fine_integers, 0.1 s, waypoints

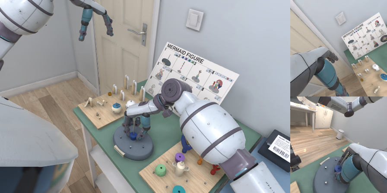R 561 192 52, -20 -7 -98, -44 90 3, 12, tips 22 35 153, 23 79 155, 9 56 79. L 636 562 330, 0 0 -100, -100 0 0, 119, tips 21 14 152, 30 -130 154, 6 -130 154. Camera 239 -167 609, 57 56 -60, 74 -67 8
56088,19161,5242,6602,-28550,271,1187,2155,3520,15289,2319,7906,15510,896,5588,7891,63621,56218,32986,22215,-22210,0,11900,2148,1370,15189,2992,-12971,15356,581,-13023,15446

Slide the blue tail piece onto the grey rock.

56087,19161,5242,6604,-28551,268,0,2254,3772,15239,2369,7604,15411,896,5602,7901,63620,56231,32982,22219,-22203,-6,11900,2148,1370,15189,2992,-12971,15356,581,-13023,15446
